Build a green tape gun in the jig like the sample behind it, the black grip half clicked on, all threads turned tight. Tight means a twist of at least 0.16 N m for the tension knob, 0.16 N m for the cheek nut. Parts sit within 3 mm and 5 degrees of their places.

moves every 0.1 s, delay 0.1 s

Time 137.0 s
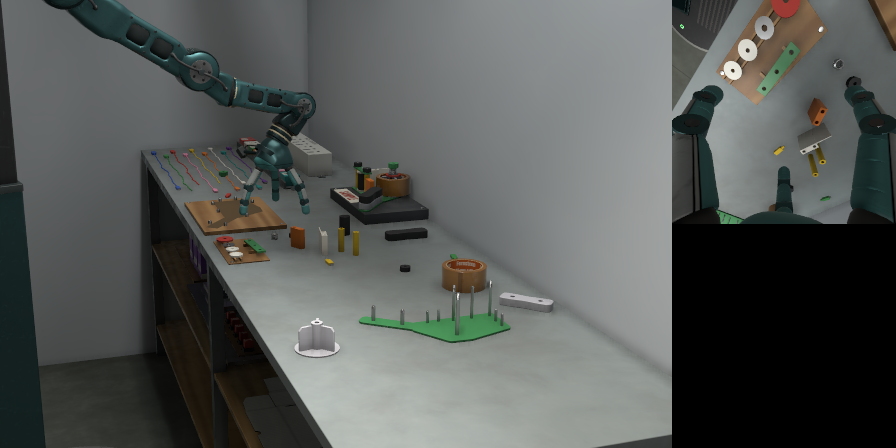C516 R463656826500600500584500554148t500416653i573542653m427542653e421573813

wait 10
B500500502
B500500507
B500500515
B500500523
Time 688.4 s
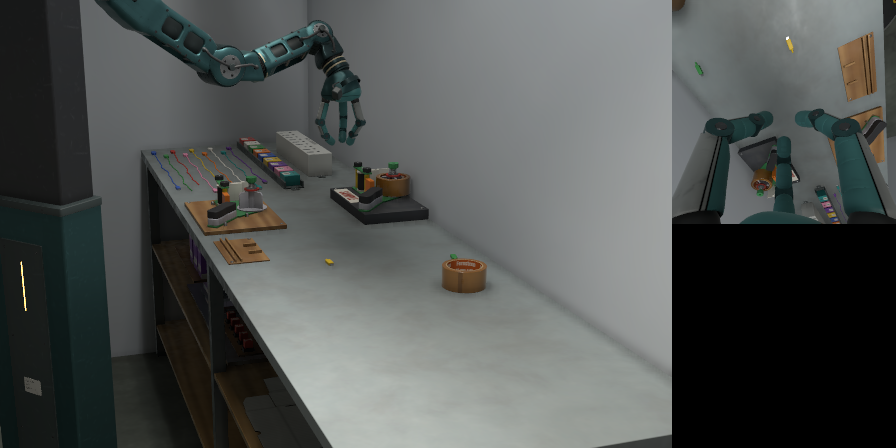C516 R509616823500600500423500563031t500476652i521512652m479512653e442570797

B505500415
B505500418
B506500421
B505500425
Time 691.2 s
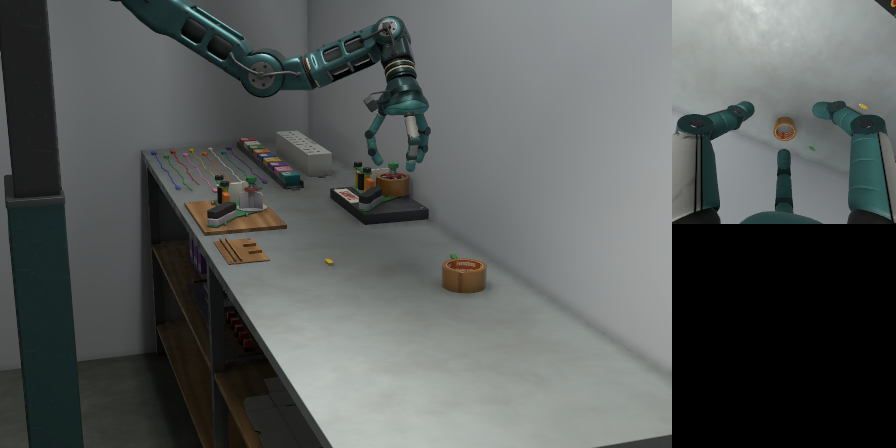C516 R534604729501600500472501596089t500447653i545526653m455526653e466567750

R512473513499491499500
R515474516499490498500
R516476517498489497500
R517477518499488497500
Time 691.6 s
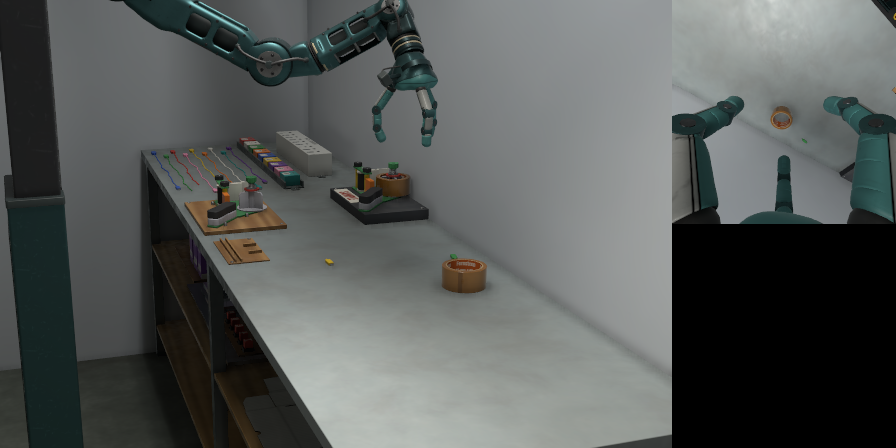C516 R540593735504600498459504591104t500439653i552530653m448530653e469561754

R518480519499486497500
R519481519499486497500
R520483520499486497500
R520483521499485496500
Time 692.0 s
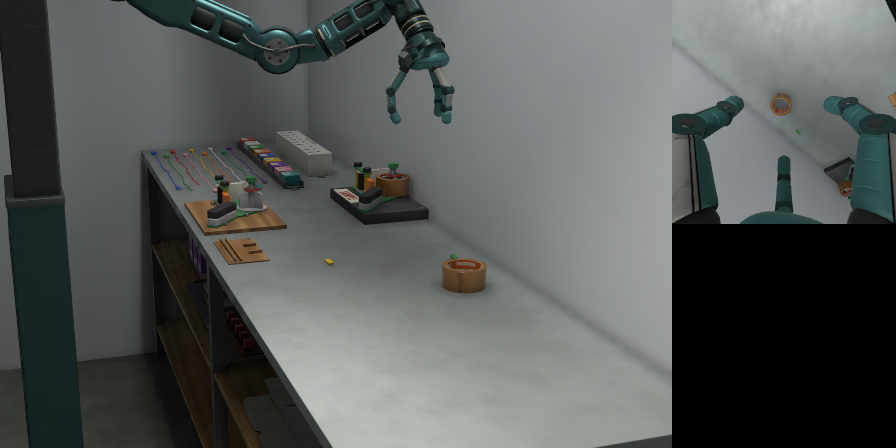C516 R548585744508600498441507581104t500439653i552530653m448530653e472555757

R520484521500485496500
R520484521500485496500
R520484520500485496500
R520484520500485496500
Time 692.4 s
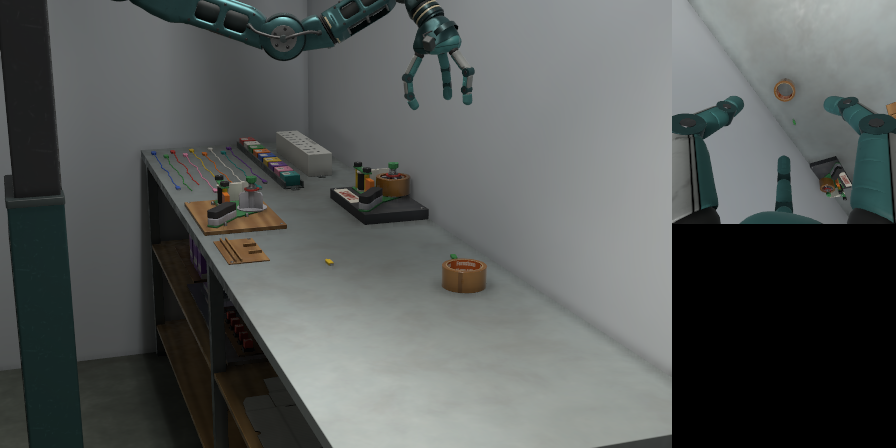C516 R557579753514599500426511566104t500439653i552530653m448530653e475549760

R521484520500486496500
R520484520500486496500
R518486519501487497500
R515488516501489497500
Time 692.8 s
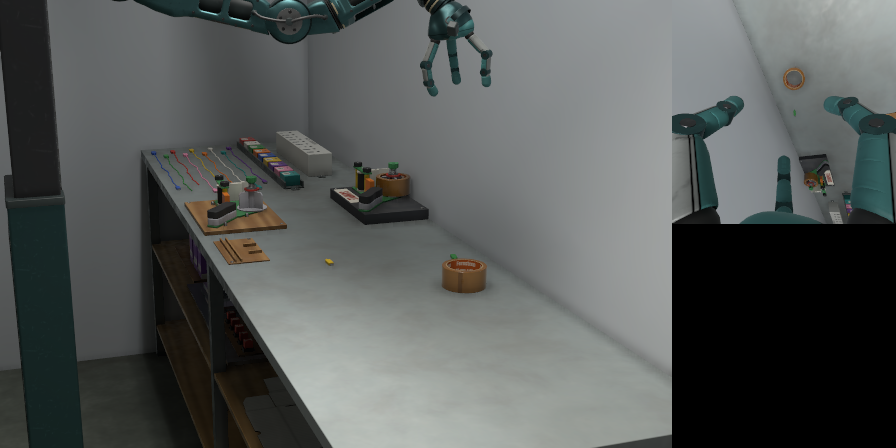C516 R565572761518598503414514549104t500439653i552530653m448530653e477540762

R512492512501491497500
R510496509501493498500
R507499507501495499500
R505501505500496499500
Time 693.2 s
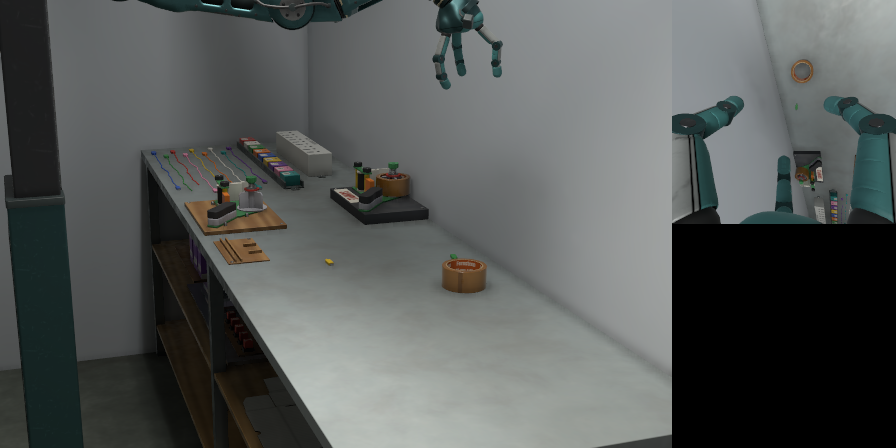C516 R569570765520598506410516540104t500439653i552530653m448530653e478534763

R503504503
R501504501
hold
hold
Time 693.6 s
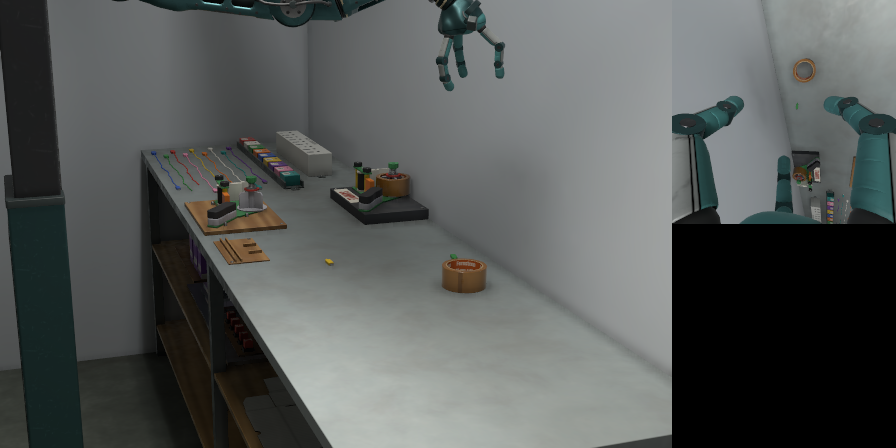C516 R570571766521598507409517538104t500439653i552530653m448530653e478534763

hold
R500501500
R500503500e500504500
R500507500
R500510500e500511500
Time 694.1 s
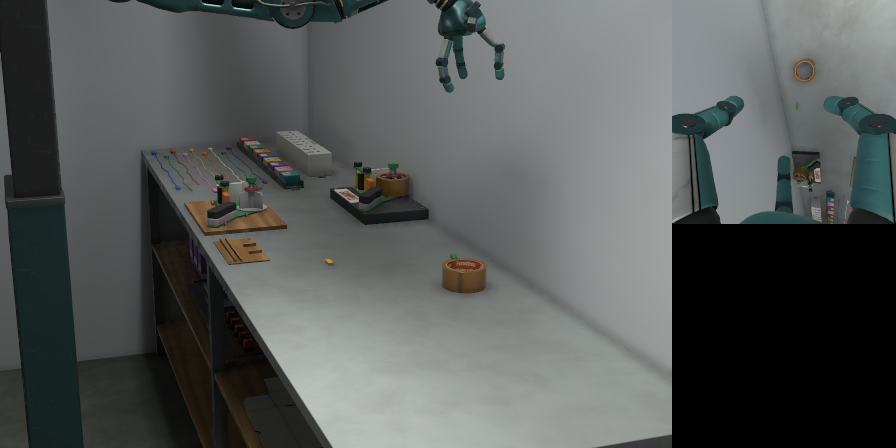C516 R570573766521598507409517538104t500439653i552530653m448530653e478536763

R500513500e500514500
R500517500e500518500
R500519500e500520500
R500523500e500523500
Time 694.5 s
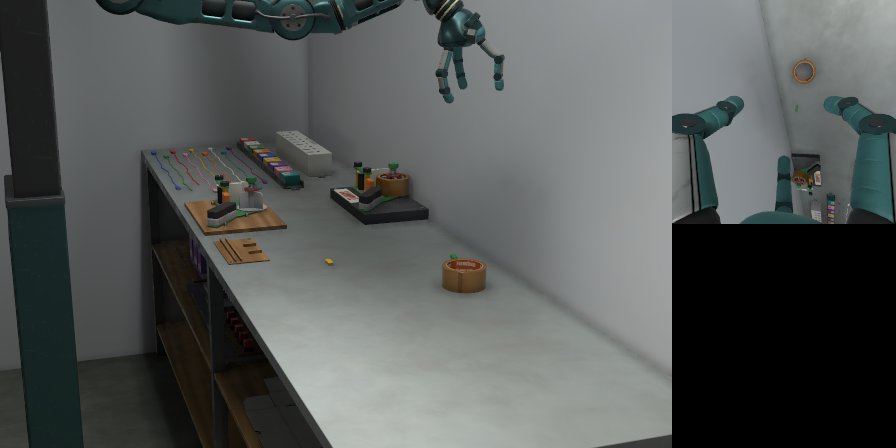C516 R570580766521598507409517538104t500439653i552530653m448530653e478543763

R500526500e499525500
R500529500e499527500
R500527500e499526500
R500524500e500524500
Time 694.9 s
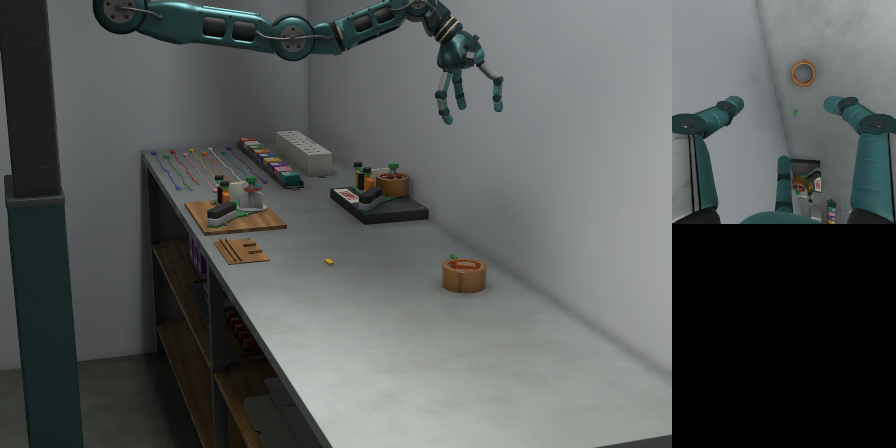C516 R570591766521598506409517538104t500439653i552530653m448530653e478554763

R500523500e500524500
R500522500e500523500
R500524500e500524500
R500524500e500524500
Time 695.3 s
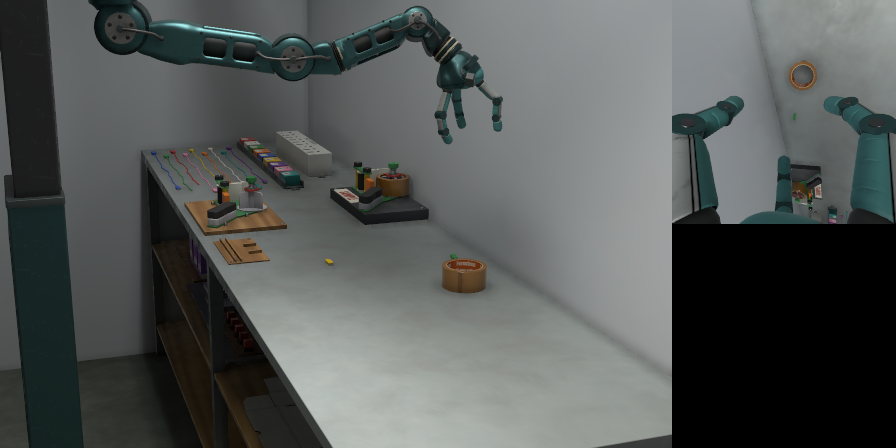C516 R570601766521598507409517538104t500439653i552530653m448530653e478563763

R500524500e500524500
R500523500e500524500
R500523500e500524500
R500524500e500524500
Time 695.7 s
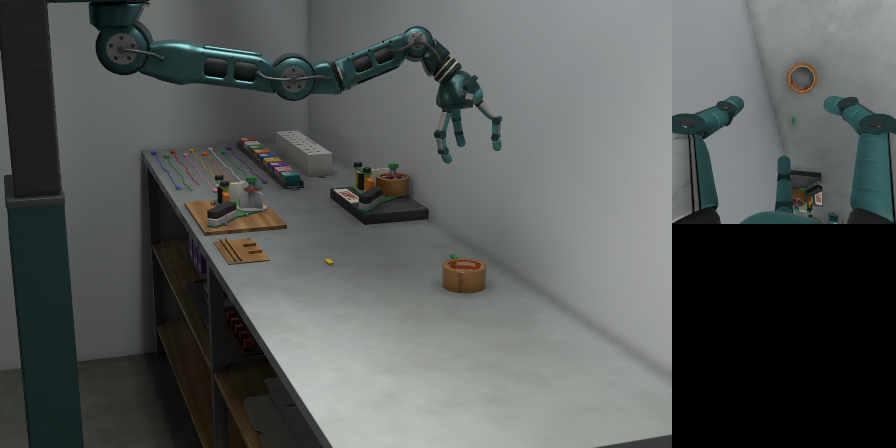C516 R570611766521598507409517538104t500439653i552530653m448530653e478574763

R500524500e500524500
R500522500e500524500
R500522500e500524500
R500523500e500524500
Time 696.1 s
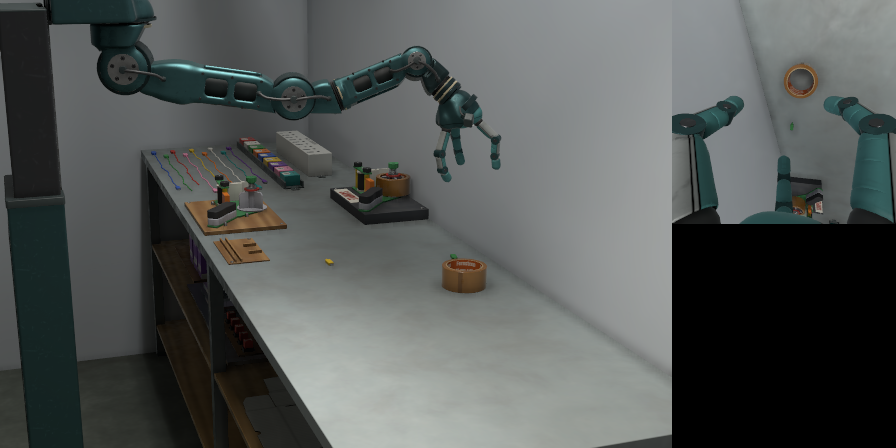C516 R570621766521598507409517538104t500439653i552530653m448530653e478584763

R500524500e500524500
R500524500e500524500
R500524500e500524500
R500524500e500524500
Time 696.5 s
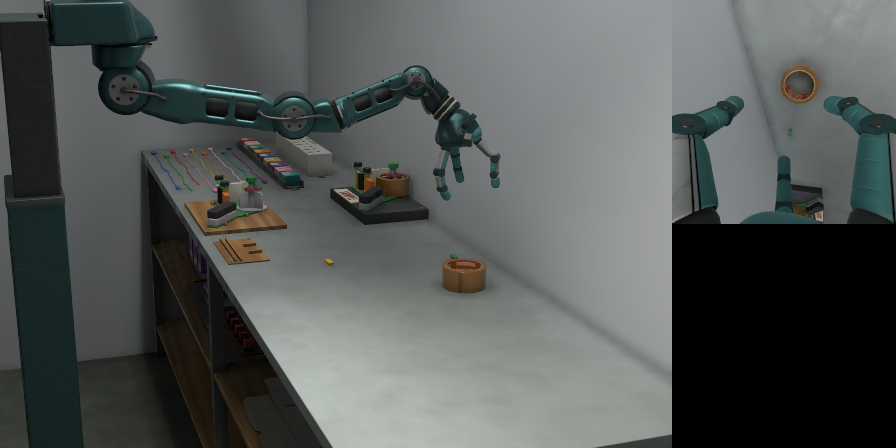C516 R570631766521598507409517538104t500439653i552530653m448530653e478594763

R500523500e500524500
R500524500e500524500
R500523500e500524500
R500523500e500524500
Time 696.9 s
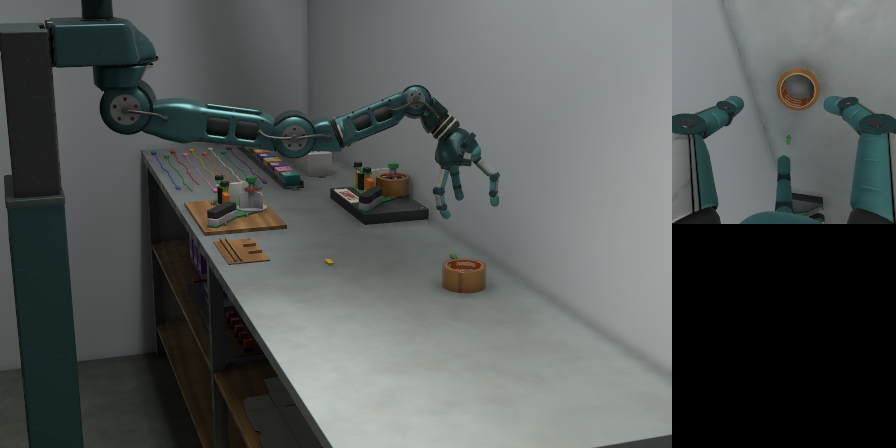C516 R570641766521598507409517538104t500439653i552530653m448530653e478604763

R500523500e500524500
R500523500e500524500
R500523500e500524500
R500524500e500524500
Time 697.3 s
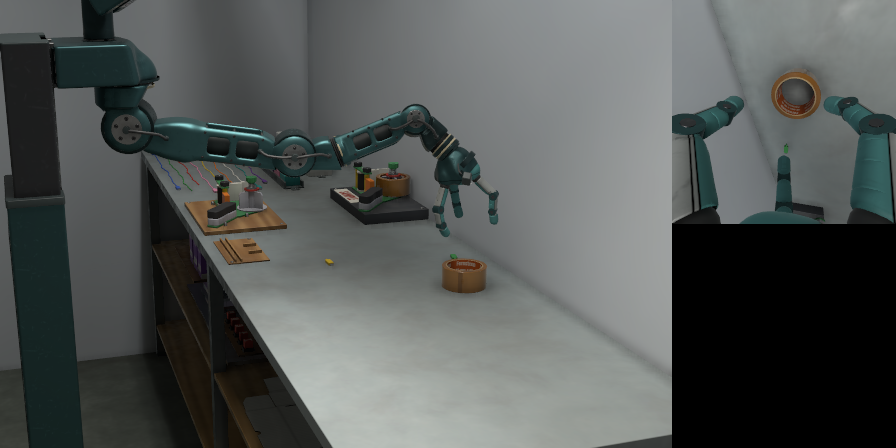C516 R570651766521598507409517538104t500439653i552530653m448530653e478614763

R500524500e500524500
R500523500e500524500
R500521500e500523500
R500518500e500521500
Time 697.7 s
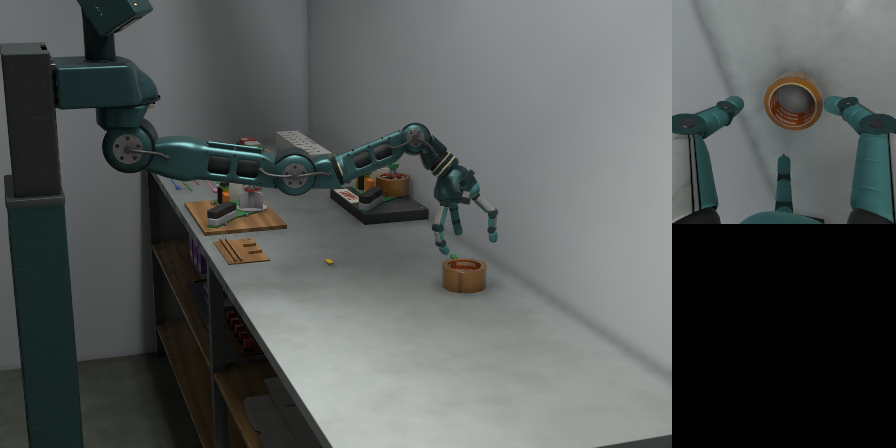C516 R570661766521598507409517538104t500439653i552530653m448530653e478623763

R500515500e500518500
R500512500
R500508500e500508500
R500504500e499504500
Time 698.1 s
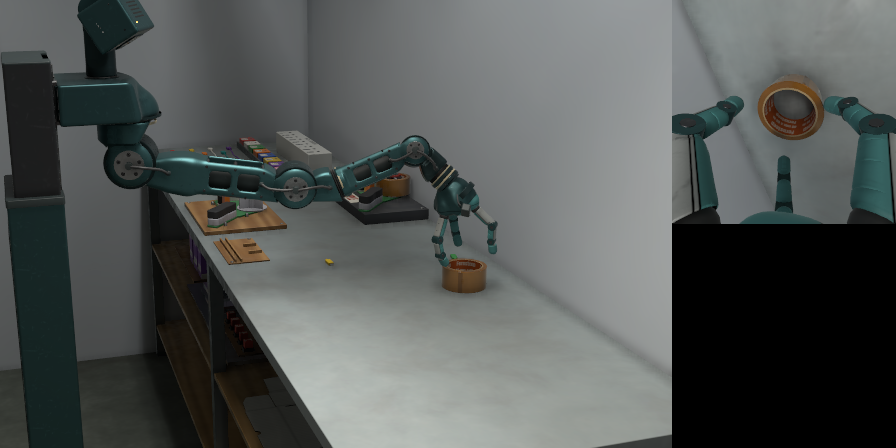C516 R570666766521598507409517538104t500439653i552530653m448530653e478629763

hold
hold
hold
hold
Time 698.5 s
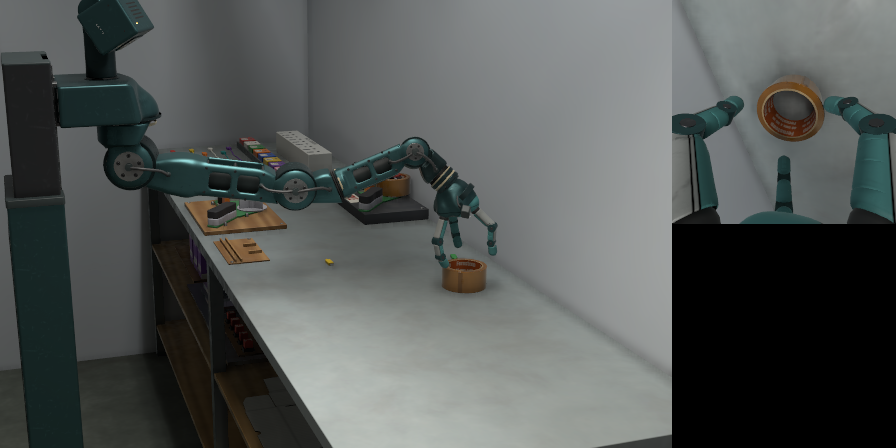C516 R570666766521598507409517538104t500439653i552530653m448530653e478629763

R499509500
R499517499
R500521499
R501520500
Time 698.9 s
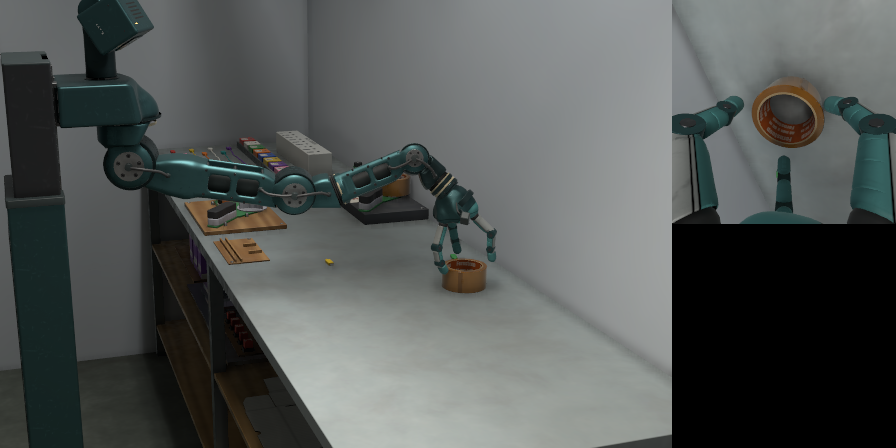C516 R570671766521598506409517538104t500439653i552530653m448530653e478632763

R500516500
R500510500
hold
hold
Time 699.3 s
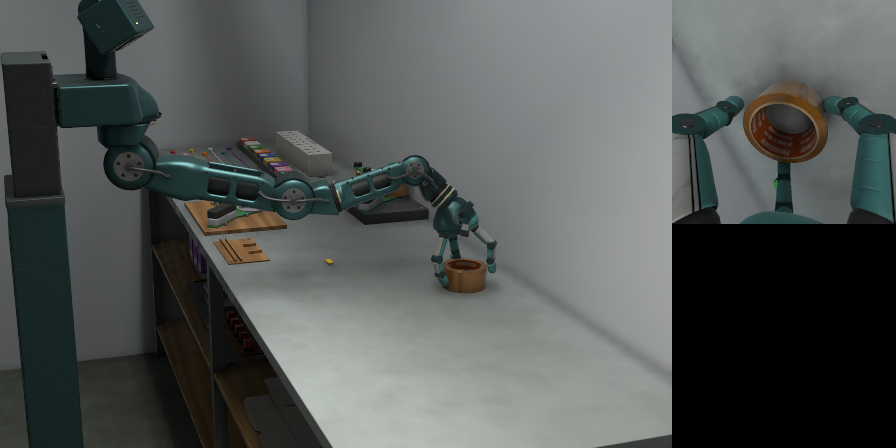C516 R570676766521598507409517538104t500439653i552530653m448530653e477634763

hold
Rt500507500i496498500m503498500
hold
Ri496498500
Rt500497500i500500499m503498500
Rm499500500
Rt500506499i489494499m510494499
Rt500517499i477487498m521488497
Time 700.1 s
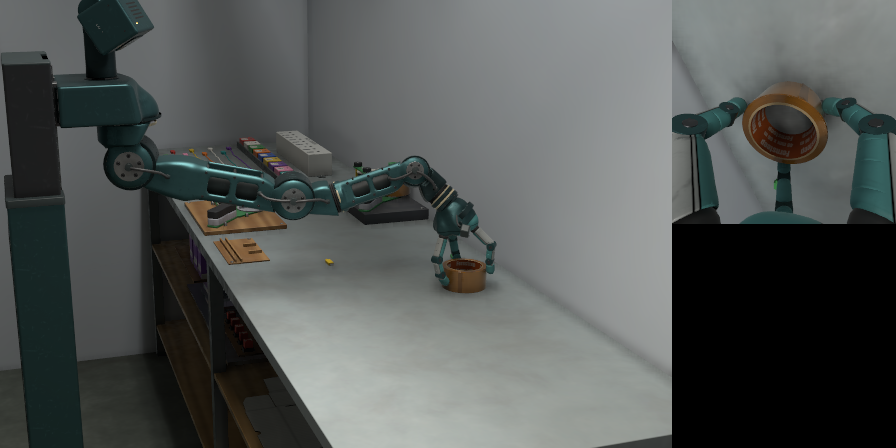C516 R570676766521598507409517538099t500442653i550529652m450529653e477634763

Rt500524497i469482494m530483494
Rt500522497m529483494
hold
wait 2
R500495500
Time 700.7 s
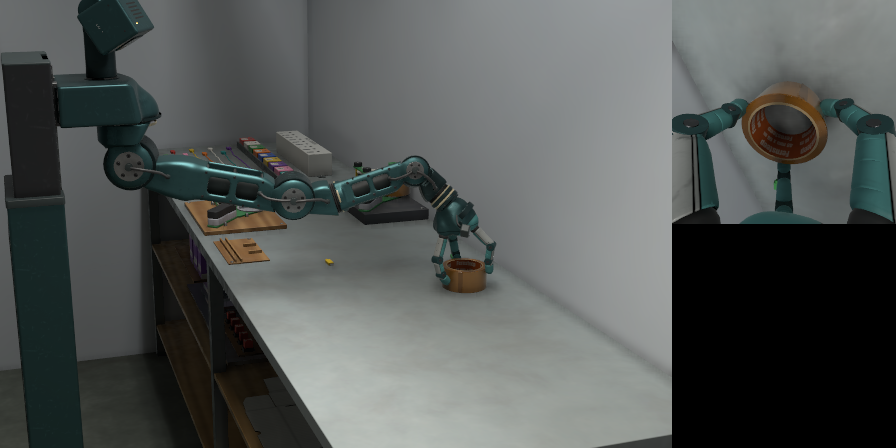C516 R570676766521598506409517538093t500445652i547527652m452527653e477634763

R499490501
R494489507500499499500
R487492516500497500500
R477494528500495500500
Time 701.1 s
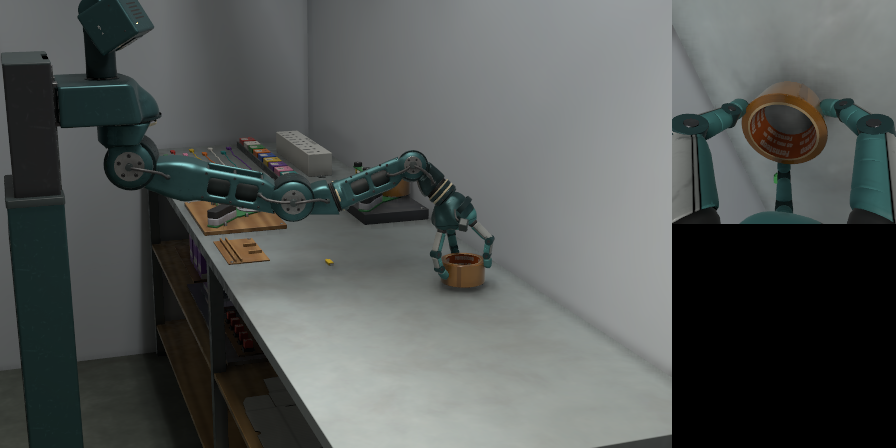C516 R567673769521598507408517537093t500445652i547527652m452527653e476638764

R469491537500494500500
R463490544500493500500
R460489548500492501500
R458489550500492501500
